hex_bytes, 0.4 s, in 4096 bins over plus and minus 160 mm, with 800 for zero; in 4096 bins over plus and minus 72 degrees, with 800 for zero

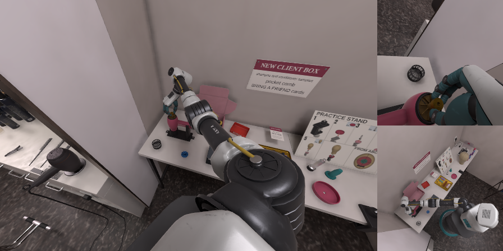R -109 532 607, 0 100 0, -87 -1 -50, 13, tips 15 32 124, 24 60 125, 6 60 125, -10 43 56, -22 42 51. Base. Head -45 47. Camera 738, 0 73 68, 100 0 0

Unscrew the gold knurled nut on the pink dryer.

8068017FF800800800FF67ED7F5802800800800800800800800800800800800800800800800800800
